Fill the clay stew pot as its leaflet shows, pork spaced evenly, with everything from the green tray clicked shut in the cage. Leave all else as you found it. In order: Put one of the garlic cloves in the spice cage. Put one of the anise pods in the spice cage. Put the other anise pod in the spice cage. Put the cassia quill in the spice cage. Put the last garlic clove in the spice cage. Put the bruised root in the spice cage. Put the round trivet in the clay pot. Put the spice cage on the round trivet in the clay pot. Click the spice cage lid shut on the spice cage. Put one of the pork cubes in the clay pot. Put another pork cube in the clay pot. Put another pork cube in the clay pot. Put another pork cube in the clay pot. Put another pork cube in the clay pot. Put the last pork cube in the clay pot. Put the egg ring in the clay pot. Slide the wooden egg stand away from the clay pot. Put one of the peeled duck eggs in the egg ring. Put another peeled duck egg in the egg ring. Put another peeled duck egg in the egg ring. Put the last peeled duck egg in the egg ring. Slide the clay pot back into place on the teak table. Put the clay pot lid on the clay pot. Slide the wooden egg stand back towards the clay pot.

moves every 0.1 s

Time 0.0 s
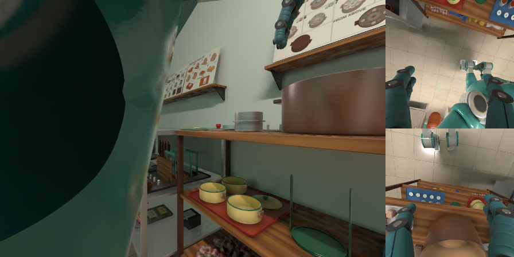C500 R554458308500600500428500569126t500425646i512574647m488574647e588423246 L474445331499600500573501431126t500575645i512426647m488426647e412419305 E543501

hold
R500499500 L500499500
R500495500e501503504 L499495499e499500507
R499489499e502503506 L499490499e498498512
R499485500e501498506 L500486500e498493512
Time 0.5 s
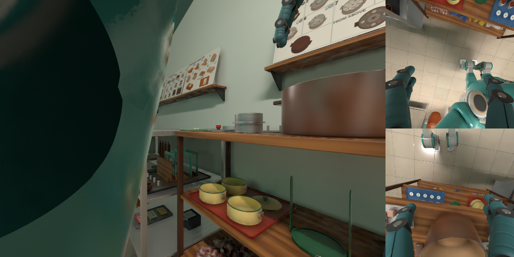C500 R553458308500600501428500569126t500425646i512574647m488574647e588426247 L474445331499600500572500431126t500575645i512426647m488426647e411421308 E543501

R500482500e499493504 L500482500e499487509
R500478499e497489504 L500477500e500484507
R499474500e495487504 L500474500e501481505
R500474500e495486503 L499474500501500500500e501479502
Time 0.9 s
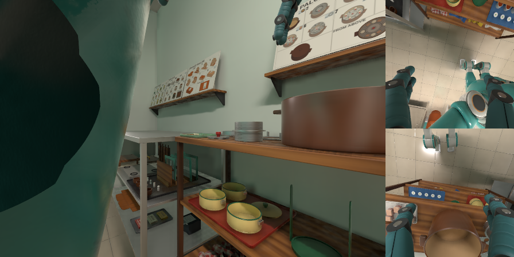C500 R553456307500600500428500569126t500425646i512574647m488574647e587430249 L474443330499600500573500431126t500575645i512426647m488426647e412422311 E543501

R500476500501500499500e496484502 L500476500e500479500
R500478500e496484501 L500478500e500479499
R500478500e496482500 L500479500e500479499
R500479500e496481499 L500479500e500479499
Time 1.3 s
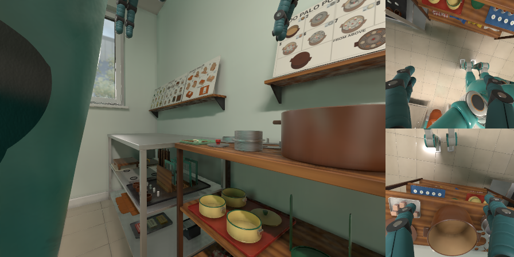C500 R553455307501600501428500569126t500425646i512574647m488574647e584431249 L473442330499600501573501431126t500575645i512426647m488426647e412422310 E543501

R500480500e496480499 L500480500e499480499
R500479500e496480498 L500478499500500499500e499479499
R499479500e496479498 L500479499e499479499
R499478499e496478498 L500478500e500478499
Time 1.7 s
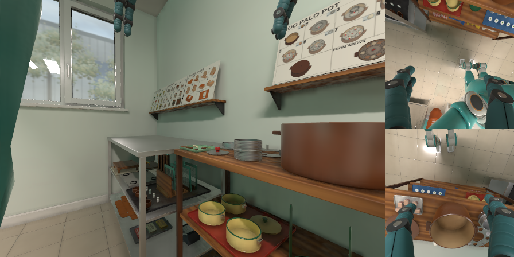C500 R552454306501600501428500569126t500425646i512574647m488574647e582431248 L472442329500600501573501431126t500575645i512426647m488426647e411421309 E543501

R500479499e496478497 L500479500e499478499
R500478500e496478497 L500478500e499477497
R500479500e495478497 L500479499e498477497
R500478500e495478497 L499478499e498476496
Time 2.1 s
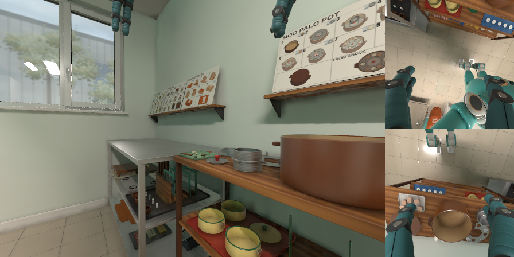C500 R551454305501600501428500569126t500425646i512574647m488574647e579431245 L472442328500600501573500431126t500575645i512426647m488426647e410421307 E543501

R499477499e494478497 L499478499e498475495
R499477499e494478497 L500478500e498474494
R500479500501500499500e494479496 L500479500e497474494
R500479500e493478496 L499478499501500499500e497473492
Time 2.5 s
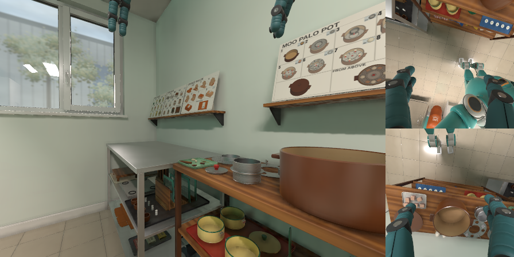C500 R550455304501600502428500569126t500425646i512574647m488574647e576433243 L470443327500600501573501431126t500575645i512426647m488426647e408420304 E543501

R499480500e492479496 L500480499e497473491
R499479500e490479496 L500480499e498471490
R500480500e488479495 L500480500e499469489
R501482500e487480494 L500481500e500468487
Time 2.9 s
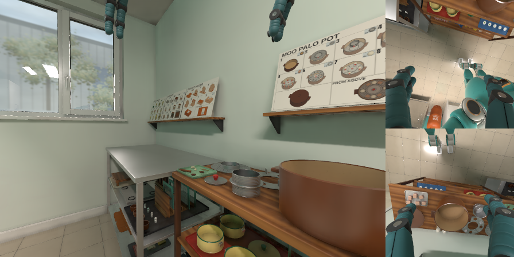C500 R549458303502600502428500569126t500425646i512574647m488574647e570435240 L469446326501600501573501431126t500575645i512426647m488426647e406419298 E543501

R501485500e484482494 L501484501500500500500e501468486
R501490501499500501500e482484493 L502488502499500500500e502469485
R502495502e484489496 L502493502499500501500e504478490
R503502503499500501500e492498500 L503499503499500501500e505490497
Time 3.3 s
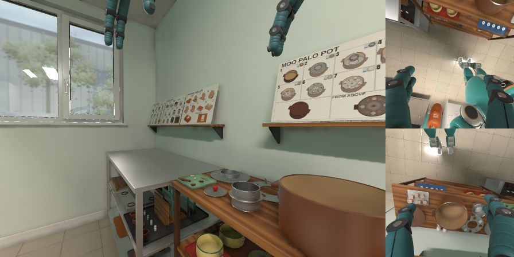C500 R549465303501600501428500569126t500425646i512574647m488574647e563440237 L469452326500600500573501431126t500575645i512426647m488426647e407418292 E543501

R502504503 L503503503
hold
R499496499
hold
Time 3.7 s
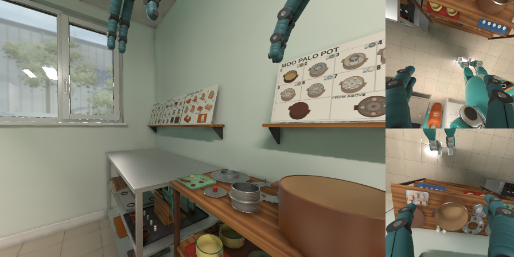C500 R549466303500600500428500569126t500425646i512574647m488574647e562441238 L470453327499600500573500431126t500575645i512426647m488426647e408418292 E543501

L499498499
B501501500
B505504498
B510509496
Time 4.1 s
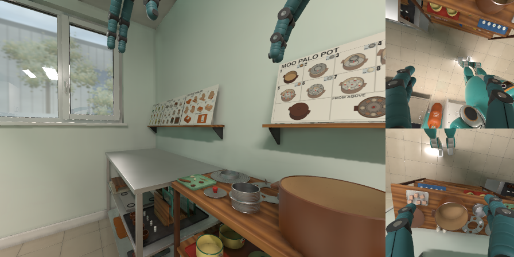C500 R549466303500600501428500569126t500425646i512574647m488574647e563441238 L470453327499600500573501431126t500575645i512426647m488426647e408418293 E543501

B515514494
B519518492
B523522491
B527526489
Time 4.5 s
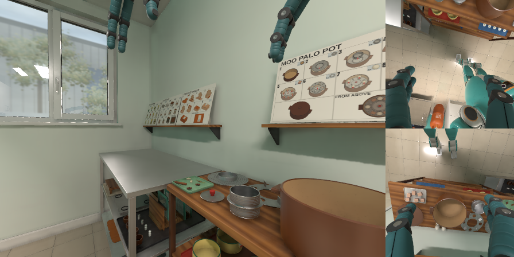C500 R549466303500600501428500569126t500425646i512574647m488574647e563441238 L470453327499600500573501431126t500575645i512426647m488426647e408418292 E543501

B531528488
B534531487
B537534486
B538535484
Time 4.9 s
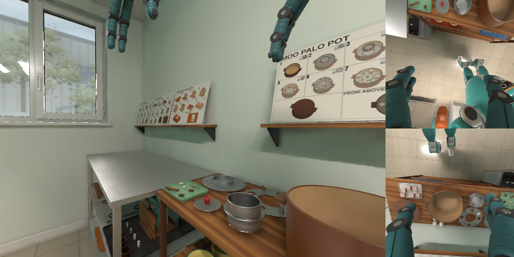C500 R549466303500600501428500569126t500425646i512574647m488574647e563441238 L470453327499600500573501431126t500575645i512426647m488426647e408418292 E543501

B540536484
B541537484
R500499500 B541537484
B540537484
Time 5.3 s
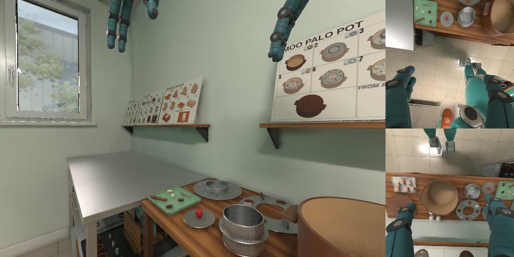C500 R549466303500600501428500569126t500425646i512574647m488574647e563441237 L470453327499600500573501431126t500575645i512426647m488426647e408418292 E543501

B540536484
B538535485
B535533486
B533530487
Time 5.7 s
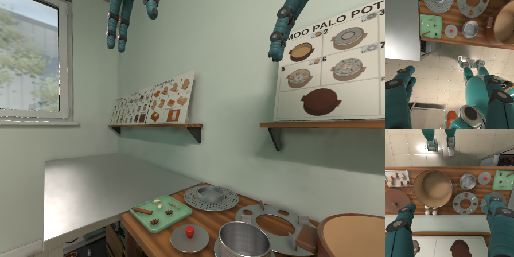C500 R549466303500600501428500569126t500425646i512574647m488574647e562441237 L470453327499600500573500431126t500575645i512426647m488426647e408418292 E543501

B530527488
B526524490
B522521491
B518517493
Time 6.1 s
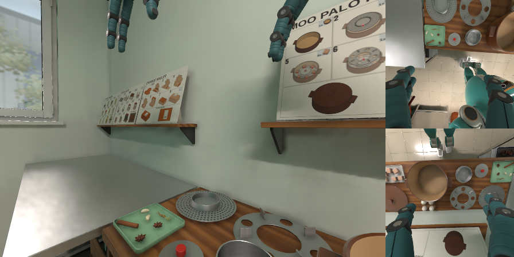C500 R549466303500600500428500569126t500425646i512574647m488574647e562441237 L470453327499600500573500431126t500575645i512426647m488426647e408418292 E543501

B513512495
B508507497
B503503498
hold
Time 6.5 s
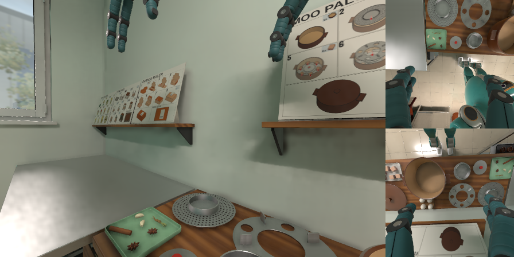C500 R549466303500600500428500569126t500425646i512574647m488574647e562441237 L470453327499600500573500431126t500575645i512426647m488426647e408418292 E543501

hold
hold
hold
E500501
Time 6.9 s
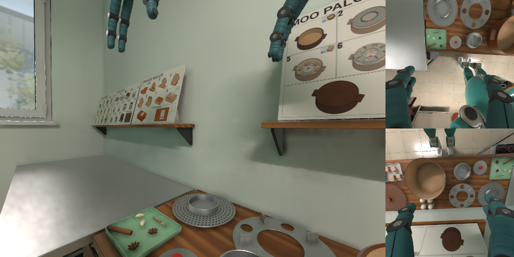C500 R549466303500600501428500569126t500425646i512574647m488574647e562441238 L470453327499600500573501431126t500575645i512426647m488426647e408418292 E543501

E499517
E497544
E496573
E495586
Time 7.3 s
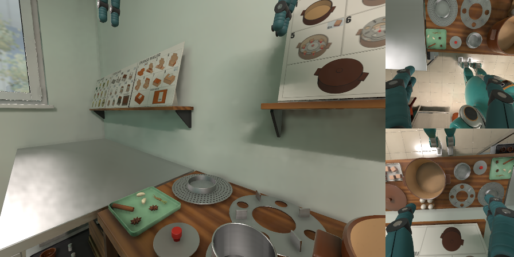C509 R549463303500600501427500569126t500425646i512574647m488574647e562437238 L469450326499600500573501432126t500575645i512426647m488426647e407415291 E543509

E496578
E497551
hold
hold
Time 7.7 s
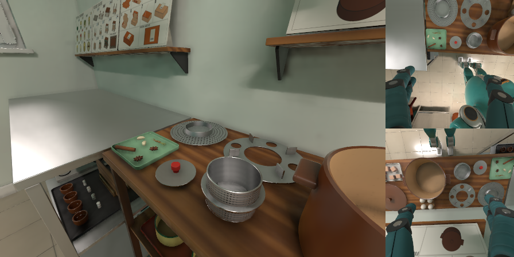C524 R547457304500600501426500567126t500425646i512574647m488574647e562432239 L467444326499600500574501433126t500575645i512426647m488426647e406409290 E542525

hold
hold
hold
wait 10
R507506490500501500500e518500490 Lt500495500i500505500m500505500
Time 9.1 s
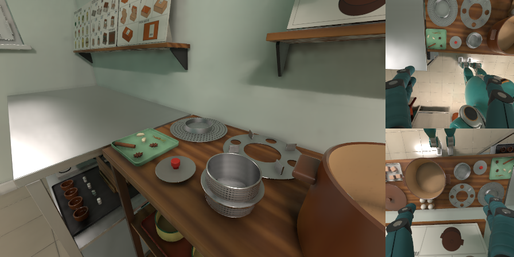C525 R547457304500600501426500567126t500425646i512574647m488574647e562431239 L467444326499600500574500433126t500575646i512426647m488426647e406409290 E542525

R516513478500502500500e537498477 Lt500488500i500512500m500512500
R527520467500504500500e548494463 Lt500488500i500512500m500512500
R532526459500505501500e549492453 Lt500490500i500511500m500511500
R533528455500505501500e547498450 Lt500493500i500511500m500511500
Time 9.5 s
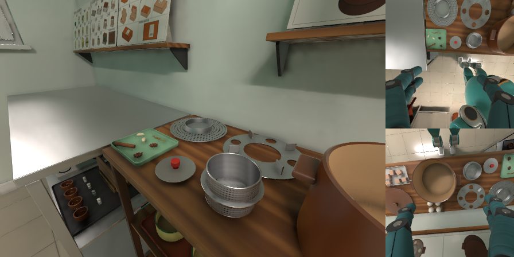C525 R559466289501600501430499572126t500425646i512574647m488574647e580429224 L467444326499600500574500433102t500561646i512441647m488441647e406409290 E542525

R532528455499506501500e542507453 Lt500495500i500511500m500511500
R532530456499506501500e537513456 Lt500495500i500511500m500511500
R533527456499506500500 Lt500494499i500511497m500511497
R533526455499507500500 Lt500492500i500511493m500511493
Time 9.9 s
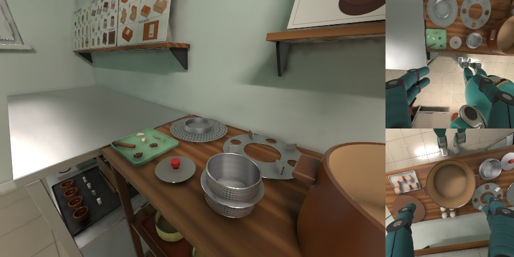C525 R573479270500600501437500578126t500425646i512574647m488574647e597433203 L467443326500600500574500433080t500553646i512456645m488456645e406409290 E542525

R533528456499507500500 Lt500492500i500512487m500512487
R533528456500507500500 Lt500491497i500505493m500505493
R533528456500507500500e514512448 Lt500491494i500504493m500504493
R532527456499507500500e509511449 Lt500491491i500502496m500502496
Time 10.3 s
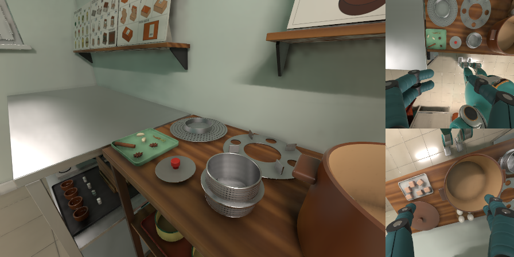C525 R587491250500600501446500584126t500425646i512574647m488574647e605440181 L467443326499600500574500433059t500542642i512465634m488465634e406409290 E542525

R532527456499507500500 Lt500493492
R533527456500507500500 Lt500496494
R533529456499506501500 Lt500497495
R533528456499506500500 Lt500497498i500501500m500501500
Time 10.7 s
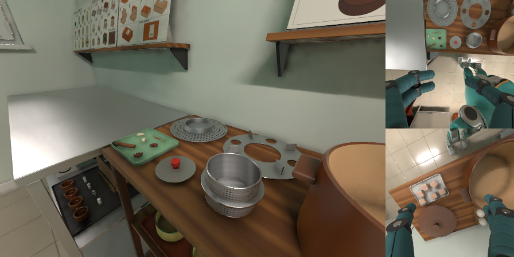C525 R601503231499600500455500589126t500425646i512574647m488574647e606445159 L467444326499600500574500433051t500535633i512467632m488467632e406409290 E542525

R532527457500506500500 Lt500496501i500505498m500505498
R531526459500505500500 Lt500500499i500500499m500500499
R528525462499504500500 Lt500501498i500499500m500499500
R522519470499503499500
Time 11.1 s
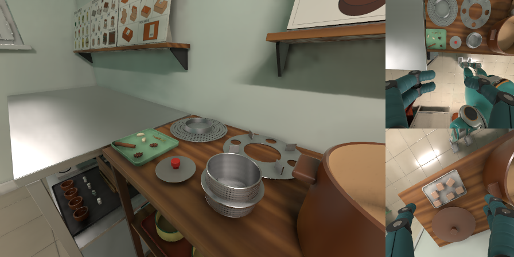C525 R613514214499600499461500592126t500425646i512574647m488574647e601448142 L467443326499600500574500433049t500534632i512468632m488468632e406409290 E542525

R515513479500502499500 Lt500500499
R508506490
R502502497500501500500
hold
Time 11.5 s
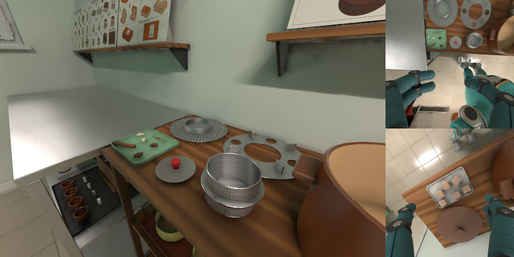C525 R616516210500600500463500593126t500425646i512574647m488574647e599448138 L467443326499600500574500433049t500534631i512467632m488467632e406409290 E542525

hold
L499501501
L496504505500499500500
L491510513500496499500
L485518522501494499500
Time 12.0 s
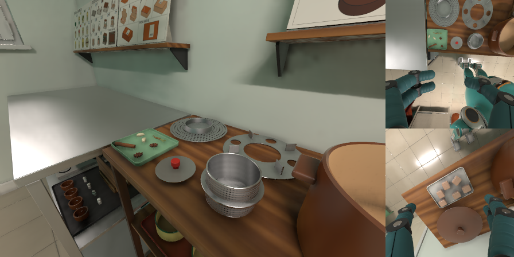C525 R616516210500600500463500593126t500425646i512574647m488574647e599448138 L465446328500600500576500435049t500534631i512467632m488467632e405410291 E542525

L479528530501492499500
L475538534501491499500
L474548537500490499500
L475556536500491500500
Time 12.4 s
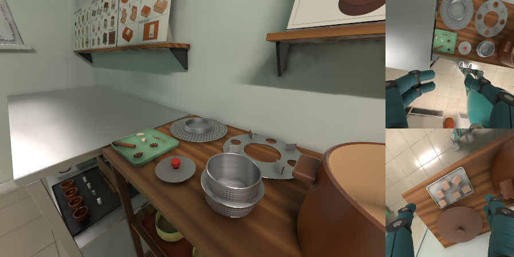C525 R616516210500600500463500593126t500425646i512574647m488574647e599448138 L455461342501600501584499445049t500534631i512467632m488467632e396422299 E542525

L479564533500492501500
L485571528500494501500
L492574522500496501500e488550523
L500572516e493551521
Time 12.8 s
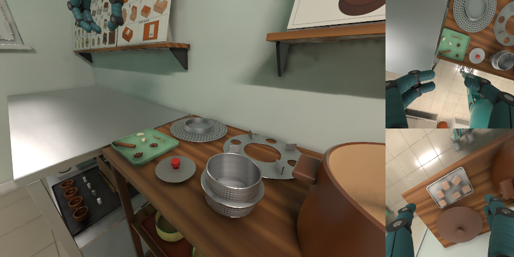C525 R616516210500600500463500593126t500425646i512574647m488574647e599448138 L448491354500600500588500453049t500534631i512467632m488467632e390441308 E542525

L506569509500500501500e498547519
L512563503500501501500e501543516
L516553500501503500500e504537512
L515544497500503499500e505530509
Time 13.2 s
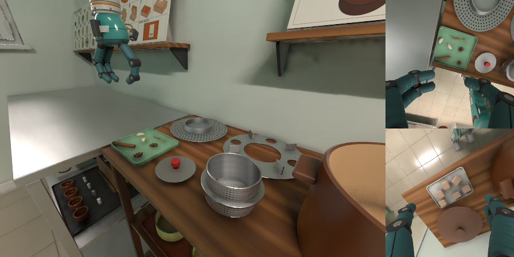C525 R616516210500600500463500593126t500425646i512574647m488574647e599448138 L452516356499600500588501452049t500534631i512467632m488467632e390461316 E542525

L513533496500503499500
L509519497
L505512497500501500500
hold
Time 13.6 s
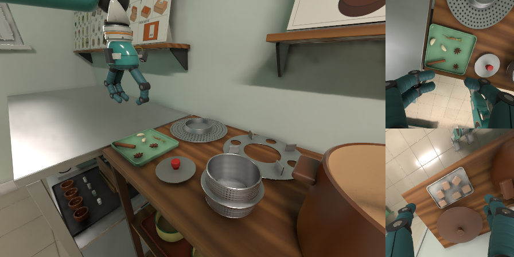C525 R616517210500600500463500593126t500425646i512574647m488574647e599448138 L457529355500600500586500449049t500534631i512467632m488467632e392468318 E542525

hold
hold
hold
hold
L500515506500490501500t500492498i500508499m500508499
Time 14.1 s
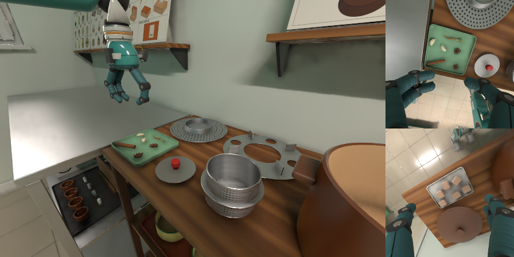C525 R616517210500600500463500593126t500425646i512574647m488574647e599448138 L457530355500600500587500450049t500534631i512467632m488467632e392468318 E542525

L500532513500478501500t500498499i500501499m500501499
L501546519500467501500t500493497i500506498m500506498
L501550521501462502500t500497499i500504499m500504499
L501542517501469502500t500494500i500505500m500505500
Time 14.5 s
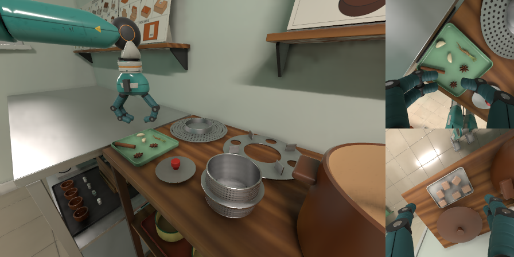C525 R616517210500600500463500593126t500425646i512574647m488574647e599448138 L457549362497600500600503496036t500527629i512474630m488474630e397481320 E542525

L501530512501479501500i500505500m500505500
L500515506501489501500i500505500m500505500
L500505502i500503500m500503500
L500500500t500500498i500502499m500502499
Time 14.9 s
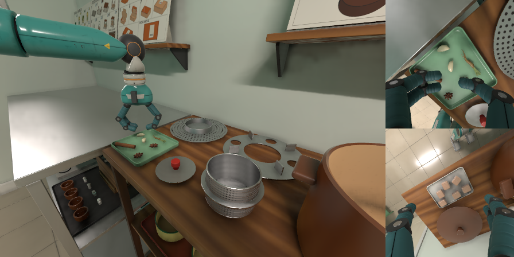C525 R616517210500600500463500593126t500425646i512574647m488574647e599448138 L457555365496600500599504510028t500523630i512479630m488479630e400486321 E542525

Lt500492496i500508497m500508497
Lt500499500i500502500m500502500
Lt500494499i500505499m500505499
L500504502t500503502i500496502m500496502
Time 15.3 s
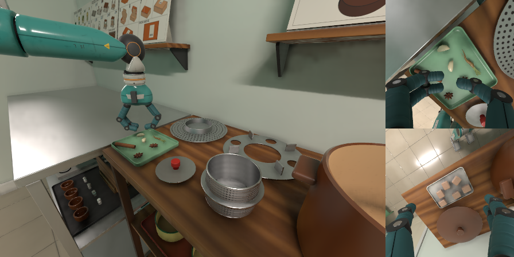C525 R616517210500600500463500593126t500425646i512574647m488574647e599448138 L457555365496600500599504510018t500519628i512483629m488483629e399486321 E542525

L499512505
L499518507
L499520507500501499500
L499518505
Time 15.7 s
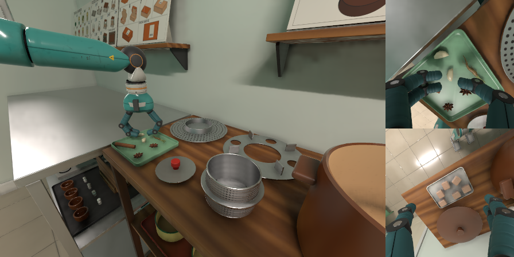C525 R616517210500600500463500593126t500425646i512574647m488574647e599448138 L456563367497600500600503509026t500522629i512479631m488479631e401490321 E542525

L499515502
L500510501
hold
hold
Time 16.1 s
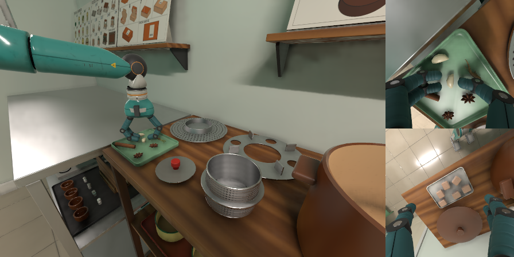C525 R616517210500600500463500593126t500425646i512574647m488574647e599448138 L456566368497600500600503509026t500522629i512479631m488479631e402492321 E542525

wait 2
L500501499
hold
L500502500
hold
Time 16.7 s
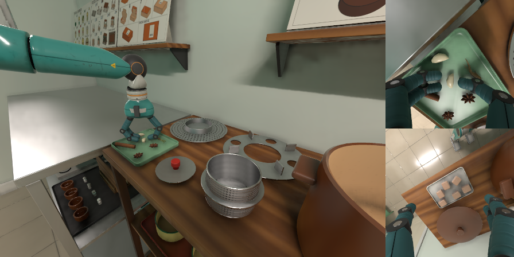C525 R616517210500600500463500593126t500425646i512574647m488574647e599448138 L456566368497600500600503509026t500522629i512479631m488479631e402492321 E542525

hold
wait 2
L500501500
hold
L500502500
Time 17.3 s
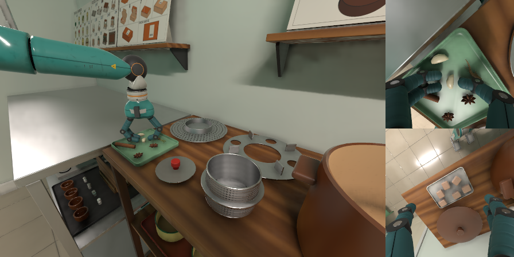C525 R616517210500600500463500593126t500425646i512574647m488574647e599448138 L456567368497600500600503509026t500522629i512479631m488479631e402493321 E542525

hold
hold
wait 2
L500501500
hold
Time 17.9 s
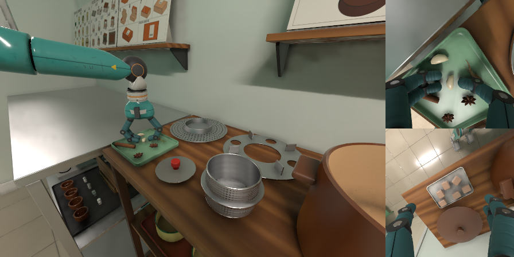C525 R616517210500600500463500593126t500425646i512574647m488574647e599448138 L456567368497600500600503509026t500522629i512479631m488479631e402493321 E542525

L500501500
L500501500
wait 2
Lt500494500i500505500m500505500
L500501500
Li500505500m500505500
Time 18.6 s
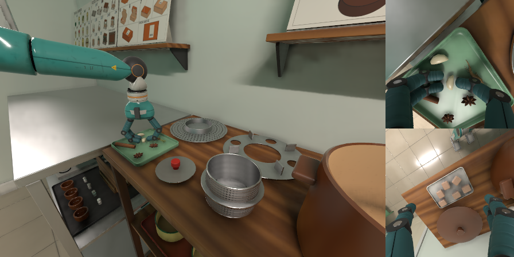C525 R616517210500600500463500593126t500425646i512574647m488574647e599448138 L456568368497600500600503509017t500517629i512483631m488483631e402493321 E542525

Lt500497500i500505500m500505500
L500501500i500505500m500505500
Lt500498500i500505500m500505500
Lt500497500i500505500m500505500
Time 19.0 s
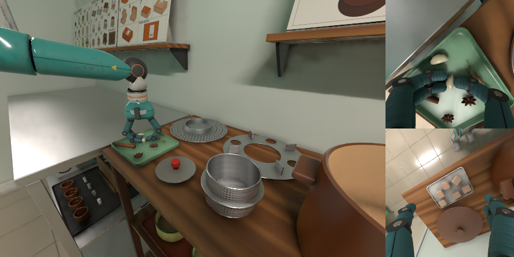C525 R616517210500600500463500593126t500425646i512574647m488574647e599448138 L456568368497600500600503509009t500515629i512489630m488488630e402493321 E542525

Li500505500m500505500
Lt500501500i500505500m500499500
Li500505500m500499500
Lt500499500i500500499m500501500
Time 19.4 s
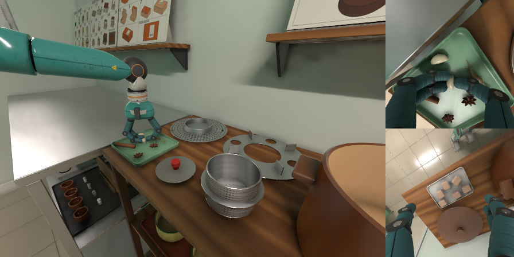C525 R616517210500600500463500593126t500425646i512574647m488574647e599448138 L456568368497600500600503509007t500515629i512493631m488489630e402493321 E542525

Lt500496499i500500499m500504499
hold
hold
L500495500t500497499i500502499
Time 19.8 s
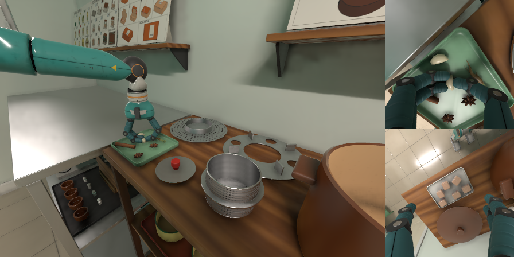C525 R616517210500600500463500593126t500425646i512574647m488574647e599448138 L456568368497600500600503509005t500514629i512492630m488490630e402493321 E542525

L501489499
L507484494
L515484486
L527483475
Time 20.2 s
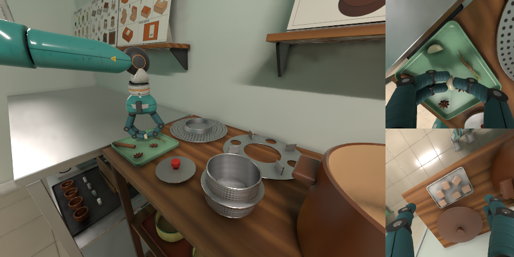C525 R616517210500600500463500593126t500425646i512574647m488574647e599448138 L461561363497600500600503509005t500513629i512492630m488490631e402491322 E542525

L538482465
L544482460
L545482458
L545483458499500499500
